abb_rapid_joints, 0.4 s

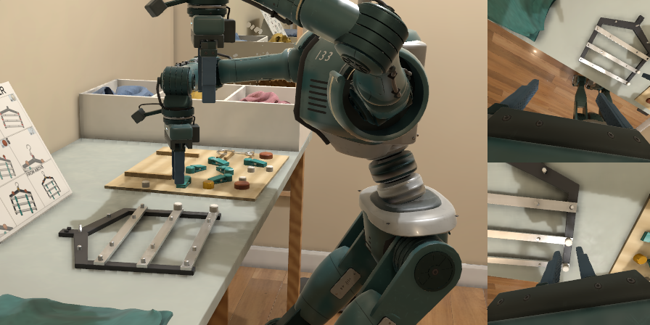R joints 80 27 -83 107 82 -95 73, 407 -64 92, 0 0 -100, 11 -99 0, 29. L joints 145 63 -115 103 -61 109 -140, 371 330 346, 0 0 -100, 0 -100 0, 110. Torso joints 346. Base. Camera 451 1630 556, -11 -96 -25, -99 11 2
T_ROB_R: MoveAbsJ [80.2,27.2,-82.8,107.2,82.4,-95.2,73.0], vmax, fine, tool0;
T_ROB_R: g_MoveTo 28.9;
T_ROB_L: MoveAbsJ [145.5,63.0,-114.7,103.5,-60.6,109.3,-139.9], vmax, fine, tool0;
T_ROB_L: g_MoveTo 110.0;
Set_torso [346.3];
Set_base [0.0,0.0,0.0];

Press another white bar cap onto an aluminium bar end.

T_ROB_R: MoveAbsJ [80.8,27.1,-82.3,107.1,83.2,-95.9,73.1], vmax, fine, tool0;
